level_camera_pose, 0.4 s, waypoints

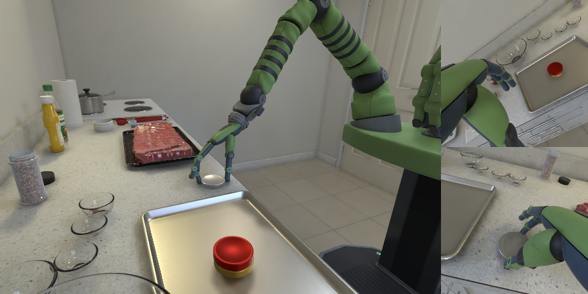R 18 313 646, 8 94 -33, -96 -2 -29, 75, tips 16 40 149, 26 142 130, 6 118 148. L 294 58 295, 0 100 0, 92 0 39, 118, tips 15 27 141, 23 -110 144, 6 -110 144. Camera 1243, 0 33 94, 100 -1 0
R505578411508594467404498471075t500500500i500500500m500500500 L573514324500600500592500539118t500500500i500500500m500500500

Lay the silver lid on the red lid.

R505572411508594467404498471060t498504499i499500500m501496501
